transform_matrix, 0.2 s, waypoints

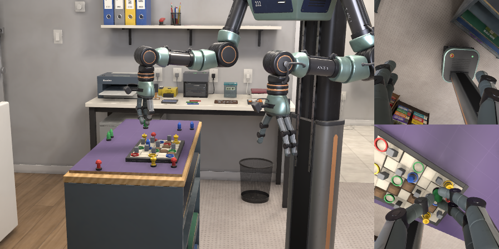R 506 -211 119, 0 -3 -100, 8 -100 3, 3, tips 0 -11 146, 12 10 147, -12 8 147. L 303 301 128, 0 0 -100, 0 -100 0, 126, tips 0 75 145, 12 -74 147, -12 -74 147. Base. Camera 1089 1358 464, -42 -88 -21, -90 43 1
right matrix: 0.997 0.076 -0.004 0.506 0.075 -0.997 -0.033 -0.211 -0.007 0.033 -0.999 0.119; gripper: 0.003; thumb: 0.000 -0.011 0.146; index: 0.012 0.010 0.147; middle: -0.012 0.008 0.147
left matrix: 1.000 0.000 -0.003 0.303 0.000 -1.000 0.000 0.301 -0.003 0.000 -1.000 0.128; gripper: 0.126; thumb: 0.000 0.075 0.145; index: 0.012 -0.074 0.147; middle: -0.012 -0.074 0.147
base: 0.000 0.000 0.000

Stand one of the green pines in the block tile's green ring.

right matrix: 0.998 0.059 0.002 0.536 0.059 -0.998 -0.031 -0.171 0.000 0.031 -1.000 0.109; gripper: 0.001; thumb: 0.000 -0.007 0.144; index: 0.012 0.006 0.145; middle: -0.012 0.005 0.146
left matrix: 1.000 0.000 -0.001 0.302 0.000 -1.000 0.001 0.300 -0.001 -0.001 -1.000 0.128
base: 0.000 0.000 0.001
